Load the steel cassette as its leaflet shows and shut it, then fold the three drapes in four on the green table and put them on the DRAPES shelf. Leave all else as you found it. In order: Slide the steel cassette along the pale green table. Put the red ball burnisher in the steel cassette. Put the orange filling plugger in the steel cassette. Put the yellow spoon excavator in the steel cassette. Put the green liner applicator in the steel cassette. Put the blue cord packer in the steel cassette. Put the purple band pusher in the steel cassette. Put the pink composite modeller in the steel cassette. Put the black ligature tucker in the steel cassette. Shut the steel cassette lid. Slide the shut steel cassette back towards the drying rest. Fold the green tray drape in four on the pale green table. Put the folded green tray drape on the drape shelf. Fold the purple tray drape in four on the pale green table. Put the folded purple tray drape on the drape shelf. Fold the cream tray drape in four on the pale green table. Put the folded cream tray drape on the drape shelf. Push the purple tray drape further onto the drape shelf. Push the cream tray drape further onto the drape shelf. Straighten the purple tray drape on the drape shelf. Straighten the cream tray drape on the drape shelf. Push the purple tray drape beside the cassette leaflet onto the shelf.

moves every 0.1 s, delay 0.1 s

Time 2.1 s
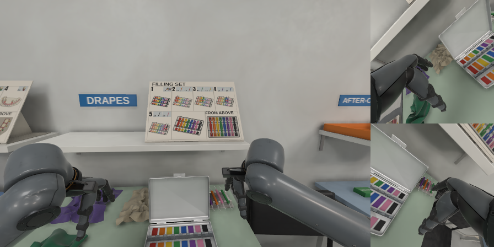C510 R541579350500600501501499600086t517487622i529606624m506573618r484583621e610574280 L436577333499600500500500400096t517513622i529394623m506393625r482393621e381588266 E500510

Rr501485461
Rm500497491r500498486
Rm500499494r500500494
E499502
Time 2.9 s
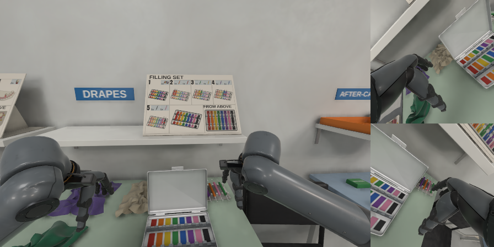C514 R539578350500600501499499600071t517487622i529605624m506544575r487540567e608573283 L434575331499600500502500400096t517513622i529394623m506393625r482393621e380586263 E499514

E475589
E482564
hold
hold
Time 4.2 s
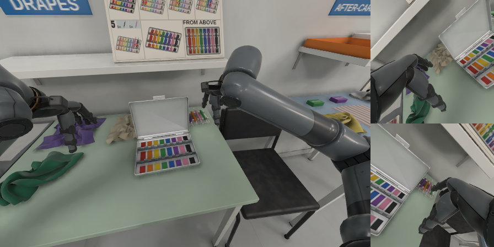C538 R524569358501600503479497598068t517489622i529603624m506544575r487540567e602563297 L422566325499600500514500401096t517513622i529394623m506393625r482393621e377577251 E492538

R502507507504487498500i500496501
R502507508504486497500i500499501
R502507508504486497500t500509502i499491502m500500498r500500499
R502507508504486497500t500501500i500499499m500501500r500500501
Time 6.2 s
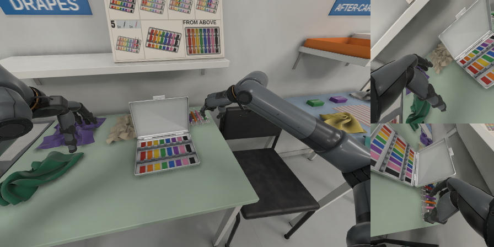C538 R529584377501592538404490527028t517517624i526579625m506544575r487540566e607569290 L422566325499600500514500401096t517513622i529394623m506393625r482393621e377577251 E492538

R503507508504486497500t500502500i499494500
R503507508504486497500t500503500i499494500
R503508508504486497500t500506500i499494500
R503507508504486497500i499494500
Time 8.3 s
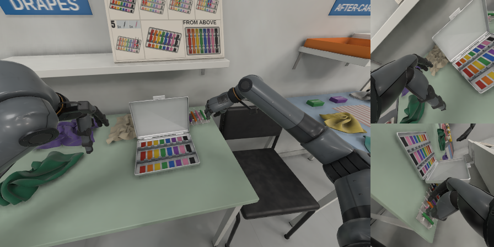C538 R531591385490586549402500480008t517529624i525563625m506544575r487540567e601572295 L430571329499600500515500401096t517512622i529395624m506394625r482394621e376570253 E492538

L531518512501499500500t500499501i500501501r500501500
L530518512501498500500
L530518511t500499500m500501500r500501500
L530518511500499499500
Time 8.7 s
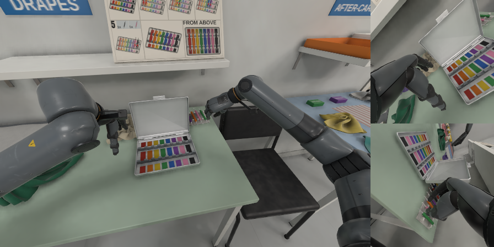C538 R531591385490586549402500480008t517529624i525563625m506544575r487540567e601572295 L443579334499600500518500402096t517511622i529396624m506395625r482395621e381572263 E492538

L530518511500498499500t500499500i500501500r500501500
L529518511m500501500r500501500
L528520511500499500500m500502500r500501500
L525524510500499500500r500501500
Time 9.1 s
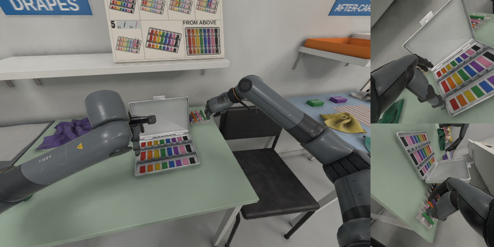C538 R531591385490586549402500480008t517529624i525563625m506544575r487540567e601572295 L456587339500600500521500402096t517510623i529397624m506396625r482396621e389575273 E492538

L522527508t500499500i500501500r500501500
L516526506
L510523504
L506518502
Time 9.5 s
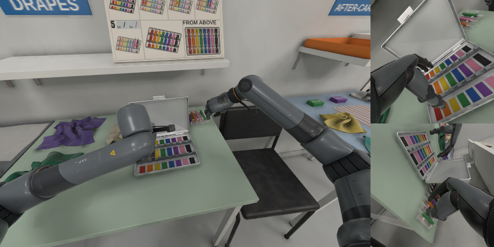C538 R531591385490586549402500480008t517529624i525563625m506544575r487540567e601572295 L466598343499600499522499402094t517509623i529398624m506397625r482398621e395580278 E492538

L505513501
L503507500
hold
hold
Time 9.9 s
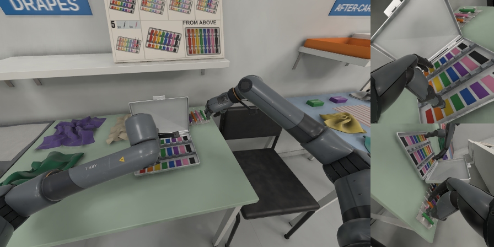C538 R531591385490586549402500480008t517529624i525563625m506544575r487540567e601572295 L468605344500600499522500402094t517508623i529398624m506397625r482398621e396582278 E492538

hold
L499500500t499500501m500501500r500501500
L499503501
L499505501t500499501
L499505501i500501500
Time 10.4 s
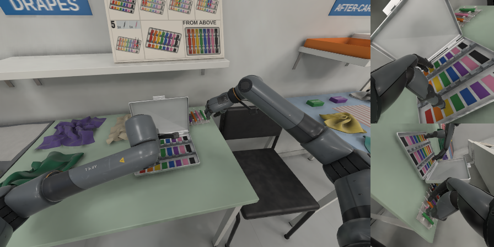C538 R531591385490586549402500480008t517529624i525563625m506544575r487540567e601572295 L468605344500600500521500402094t517509623i529398624m506398624r482398621e396583278 E492538

L499505500501499500500m500501500r500501500
L499505500t500499500
L499505501m500501500
L499505501
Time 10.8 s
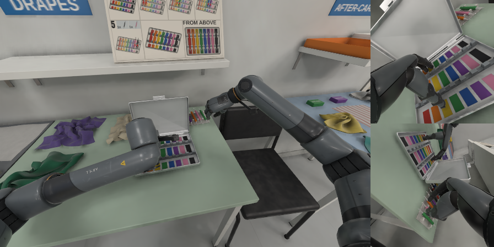C538 R531591385490586549402500480008t517529624i525563625m506544575r487540567e601572295 L467608344500600501522501403091t517507624i529400624m506399624r483399621e396584277 E492538

L500505500500500499500t500499500i500501500m500501500r500501500
L500505500
L499504501
L500500500
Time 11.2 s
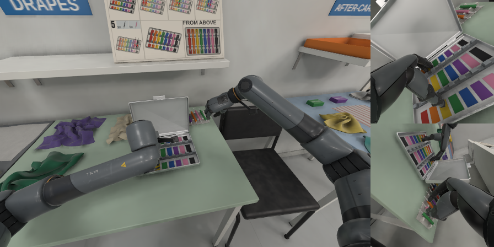C538 R531591385490586549402500480008t517529624i525563625m506544575r487540567e601572295 L467609345501600501522501403089t517506624i528401624m506400624r483400621e396585276 E492538

hold
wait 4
Li500501500m500501500r500501500
Lt500498500i500502500r500505500
L499499500t500494501i500504501m500502500r501507500
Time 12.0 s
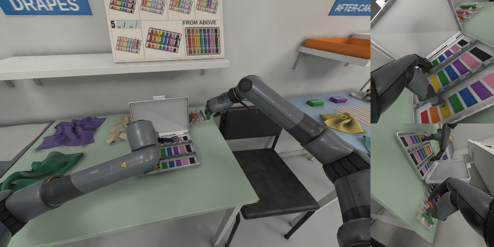C538 R531591385490586549402500480008t517529624i525563625m506544575r487540567e601572295 L467609344500600501522501403089t517506624i528401624m506400624r483400621e396584276 E492538

Lt500488502i500507502m500504501
Lt500482502i499510502m500506501r500504500
Lt500483501i499510501m500506500
Lt500508499i501495499m500503500r500501500
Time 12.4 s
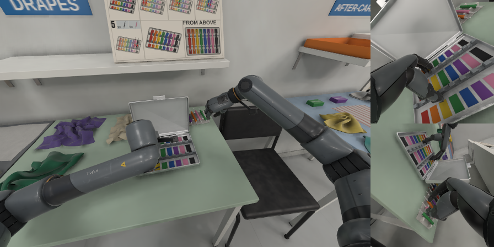C538 R531591385490586549402500480008t517529624i525563625m506544575r487540567e601572295 L467609344501600501522500402073t517496625i528408626m506405625r483407621e396584276 E492538

Lm500507500
Lt500502500i500498500m500501500
Lt500491500i500505500m500502499r500502500
Lt500482501i499510501m500504500r500503500
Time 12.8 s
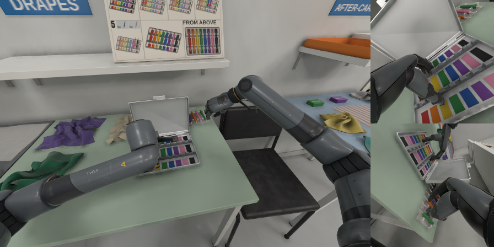C538 R531591385490586549402500480008t517529624i525563625m506544575r487540567e601572295 L467609345501600501522500403079t517501625i528404625m506408625r483407621e396584276 E492538

Lt500484500m500504500
Li500507501m500506500r500504500
hold
Lt501486500i500507500
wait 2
Lt501485500m500506500
L499499498
L498499496
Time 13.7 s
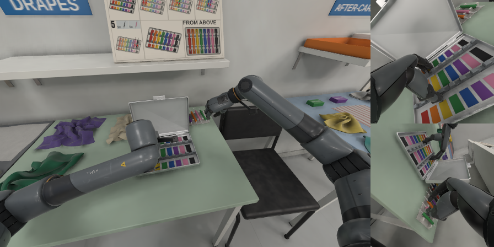C538 R531591385490586549402500480008t517529624i525563625m506544575r487540567e601572295 L467609344501600500522500402071t517496625i528409625m506408625r483408621e396584276 E492538

L496499494
L495499494
L496499494
L497499496
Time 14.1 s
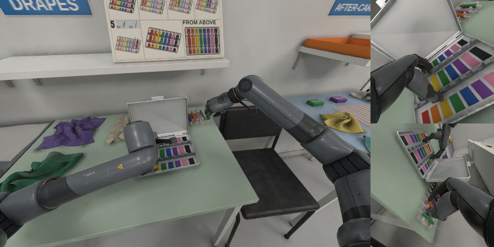C538 R531591385490586549402500480008t517529624i525563625m506544575r487540567e601572295 L466609343501600500522500402071t518496625i528408625m506408625r483408621e394584274 E492538

hold
hold
L497499498
L495499496
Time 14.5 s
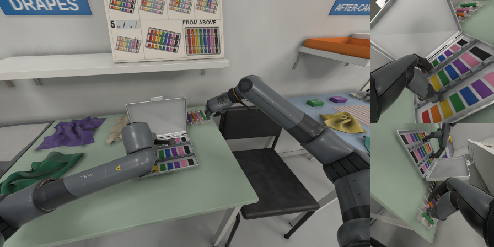C538 R531591385490586549402500480008t517529624i525563625m506544575r487540567e601572295 L465609342501600500522500402071t518496625i528408625m506408625r483408621e394585274 E492538

L492499493t498486499i500508500m500507499r500504500
L490499492
L488499491
L485499490t499483500i500509501m500508500
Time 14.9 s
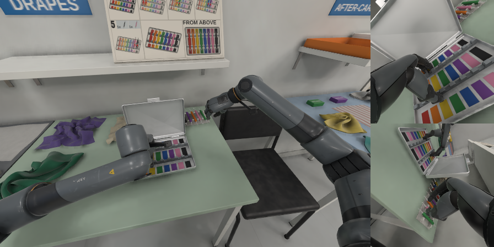C538 R531591385490586549402500480008t517529624i525563625m506544575r487540567e601572295 L462609339501600500522500402071t517497624i528409625m506409624r483409621e391584271 E492538

L483499491
L483499492
L482499492t500481499i500508500
L482499493
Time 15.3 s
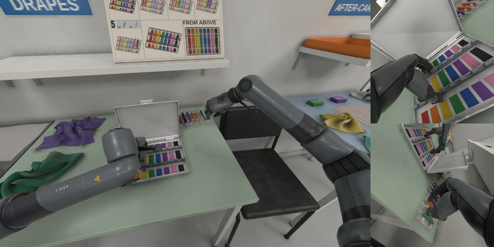C538 R531591385490586549402500480008t517529624i525563625m506544575r487540567e601572295 L455609335501600501522501402071t517497624i528410626m506409625r483409621e386583264 E492538

L482499495
L481499496
L481499497e489489485
L482499496
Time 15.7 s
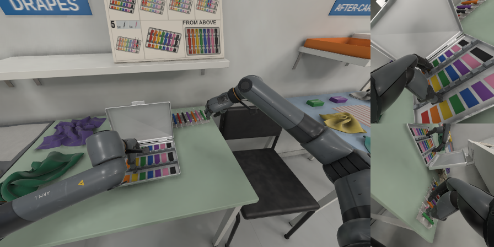C538 R531591385490586549402500480008t517529624i525563625m506544575r487540567e601572295 L447609333500600501522500402071t517497624i528410625m506409625r483409621e381581257 E492538

L481499496
L481499496
L481499496
L482499496500499500500
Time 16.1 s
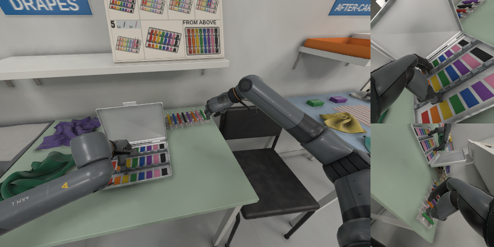C538 R531591385490586549402500480008t517529624i525563625m506544575r487540567e601572295 L439609332500600500522500402071t517497624i528410625m506409625r483409621e376577249 E492538

L484499497
L486499498
L490499498
L493500498
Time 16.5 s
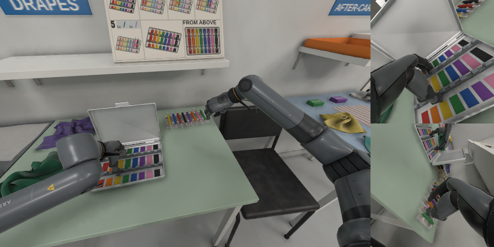C538 R531591385490586549402500480008t517529624i525563625m506544575r487540567e601572295 L433609331500600500522500402070t517497624i528410625m506409625r483409621e373573243 E492538

L496500499
hold
Lt501482500i500508500
hold
L500500500500500500500
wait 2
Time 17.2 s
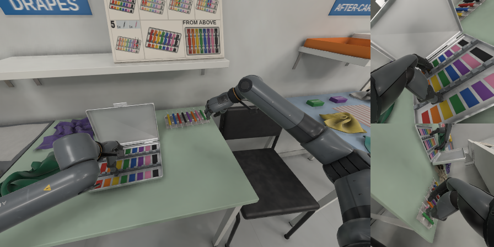C538 R531591385490586549402500480008t517529624i525563625m506544575r487540567e601572295 L432609330501600500522500402070t517497624i528410625m506409625r483409621e373572242 E492538

hold
Lt501484500i500507500m500506499
Lt500493500i500503500m500503500r500501500
Lt500501500i500499500m500499500r500499500
Lt500501500i500499500
Lt500502500i500498500m500498500r500498500
Lt500502500i500498500m500497500r500497500
Lt500504500i500496500m500494500r500495500
Lt500508500i501491500m500489500r499491500
Lt500507500m500490500
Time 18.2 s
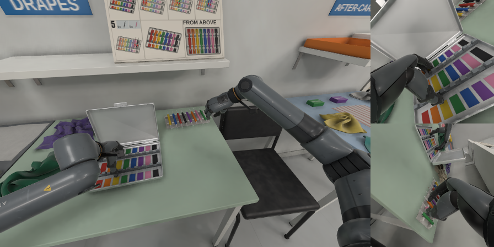C538 R531591385490586549402500480008t517529624i525563625m506544575r487540567e601572295 L432609330500600500522500402078t517501624i528406625m506406625r483405621e373572242 E492538

Lm500494500
Lt500502500m500499500
L499495500m500501500
L497489500
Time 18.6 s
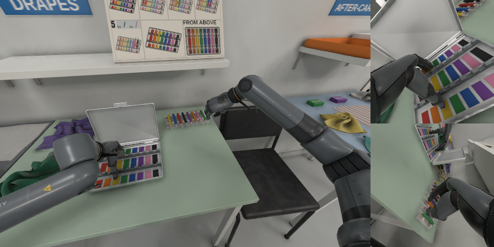C538 R531591385490586549402500480008t517529624i525563625m506544575r487540567e601572295 L432609330500600500522500402094t517508623i529398625m506396625r482398621e373572242 E492538

L497481499m500501500
L497475499
L491472498500503500500
L482471497500508500500
